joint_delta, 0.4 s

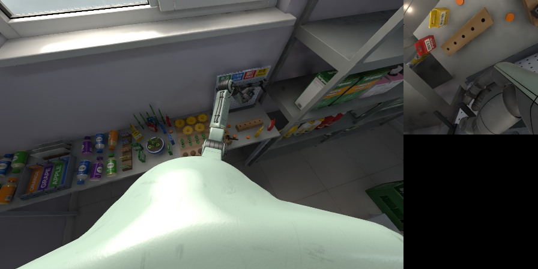R joints 21 34 76 -33 -72 -136, 715 -421 1064, 43 -90 -5, 1 6 -100, 23, tips 19 35 148, 31 77 150, 7 77 150, -13 51 74. Torso joints 716. Base. Camera 96 -10 1679, 50 -7 -87, -14 -99 0

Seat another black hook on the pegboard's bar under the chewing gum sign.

R498495510499495499501t500500500i500501500m501501500r500497506 B500500500
